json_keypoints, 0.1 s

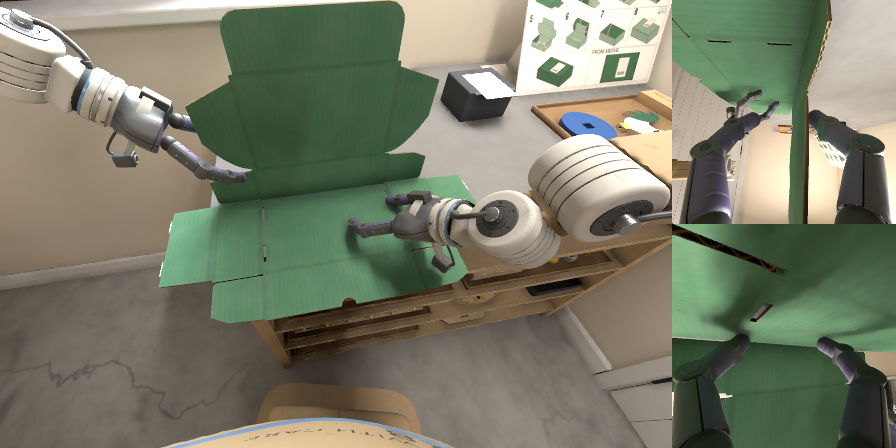R 430 -42 15, 60 53 -61, -65 76 2, 70, tips 0 -44 146, 0 43 147. L 430 176 115, 15 -73 -66, 96 27 -8, 49, tips 0 33 146, 0 -33 147. Base. Head 3 52. Camera 107 6 391, 61 4 -79, 6 -100 0
{"right": {"points": [358.7, -105.7, 87.9, 459.5, -76.5, 14.4, 400.9, -8.4, 16.1], "thumb": [0.0, -43.7, 146.0], "index": [0.0, 42.7, 146.5]}, "left": {"points": [411.7, 264.3, 194.3, 462.8, 185.7, 111.9, 397.1, 166.9, 117.7], "thumb": [0.0, 32.6, 146.1], "index": [0.0, -32.6, 146.8]}, "base": [0.0, 0.0, 0.000], "head": [0.061, 0.907]}

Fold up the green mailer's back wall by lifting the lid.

{"right": {"points": [358.7, -104.5, 82.2, 461.7, -79.5, 8.1, 398.7, -6.3, 8.1], "thumb": [0.0, -46.3, 146.1], "index": [0.0, 46.9, 147.5]}, "left": {"points": [411.7, 263.9, 194.2, 462.8, 185.0, 112.1, 397.4, 166.3, 117.8], "thumb": [0.0, 32.2, 146.1], "index": [0.0, -32.9, 146.8]}}
